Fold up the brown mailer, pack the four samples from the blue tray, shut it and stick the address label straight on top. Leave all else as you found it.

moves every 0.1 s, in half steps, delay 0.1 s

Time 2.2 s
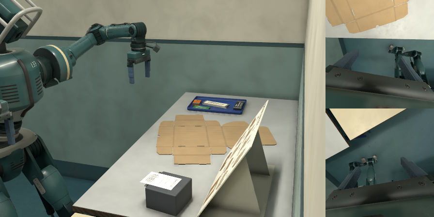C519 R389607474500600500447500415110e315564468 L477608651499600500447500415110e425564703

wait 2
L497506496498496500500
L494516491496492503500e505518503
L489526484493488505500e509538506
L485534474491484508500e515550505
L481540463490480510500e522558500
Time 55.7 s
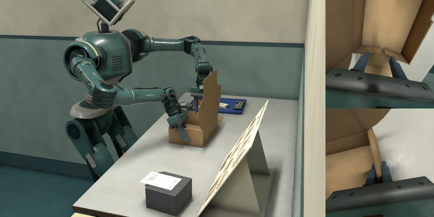C519 R529669622539591484461501408011e447605587 L550658675500600499408501540055e543588750

R502504500498500500495
R502504502500500500495
R502504502500500500497 L497514507502500502497
R502508500 L498486513502494502500
R502512500 L498458521500482500497e500472522
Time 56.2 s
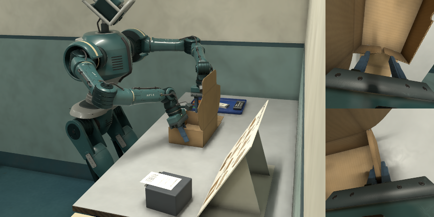C519 R529669622539591483461500408009e447605587 L550658676500600499408501540053e543588750

R500520500 L503456518496454499500e500470533
R500530500500500500508 L507482515493428497497e500486531
R500538500 L509500513491414498500e499498529
R500532500 L509500513489412498497e499500529
R498530500 L509502513489412498500e499500525
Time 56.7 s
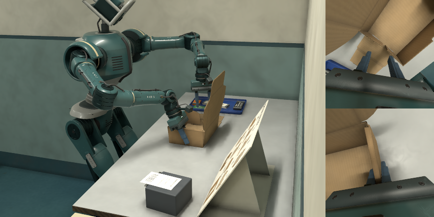C519 R529672622539590483461500408009e448606587 L551651680504600495401504487044e544584757

R498532500 L511504512491412498497e498496523
R498524500 L512504512491414498500
R500518500 L513500514491414496497
R500516500 L514504522491420498500
L517506533491430498497
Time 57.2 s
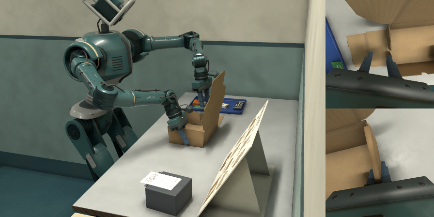C519 R529672622539591483461500408009e448607588 L554652684514599493439502421038e543584762

L525512556496458499500
L534518579498484500497e487500568
L540524590500498500500
L538528590500500500497
L534540583
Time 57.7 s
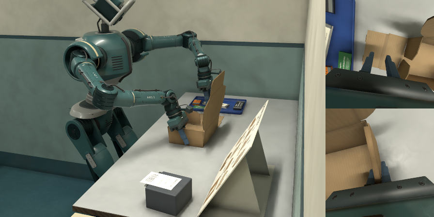C519 R529672622539591483461500408009e448607588 L562655702516598493461500408029e541585776

L530552570500500500497
L524570552
L517578537502500500497
L508554521
L503522506500500500497
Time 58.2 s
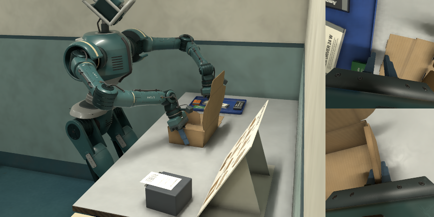C519 R529672622539591483461500408009e448607588 L568671717516598493461500408023e537591788

hold
L502502498500500500497
hold
L500500500500500500497
L500500500
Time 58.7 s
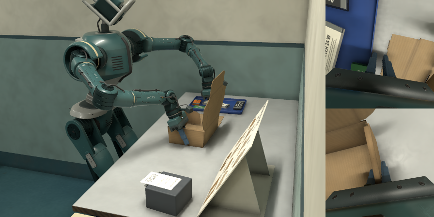C519 R529673622539591483461500408009e448607588 L568672717516598493461500408014e536592788

L502500500500500500497
hold
L502502498500500500497
hold
L500502500500500500494
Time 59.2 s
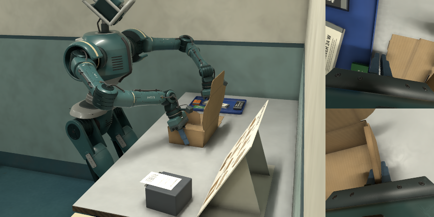C519 R529673622539591483461500408009e448607588 L568672717516598493461500408006e536592788

L500510500
L502526500e503502493
L502528500
hold
hold
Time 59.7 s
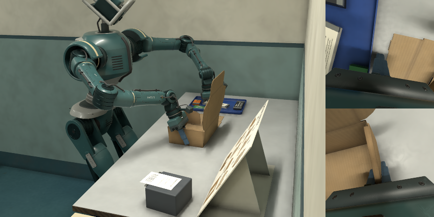C519 R529673622539591483461500408009e448607588 L568675717517598493461500408000e537593787

R500514500500498500490 L496506491
L493504483500502502500
L492504479500502502500
L492502481
L495492487
